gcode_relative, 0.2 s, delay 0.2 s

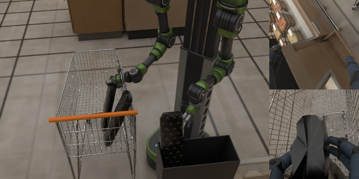R 348 -401 944, -1 -62 -78, -75 52 -40, 43, tips 0 -24 145, 12 36 146, -12 36 146. L 407 220 1010, 60 0 -80, -80 0 -60, 126, tips 0 75 145, 12 -74 147, -12 -74 147. Camera 1425 713 2346, -56 -47 -68, -63 78 -2

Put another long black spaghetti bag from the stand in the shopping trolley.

T1 G91 G1 X-6.1 Y4.4 Z-1.4 A-0.6 B-0.6 C0.1 S27.6
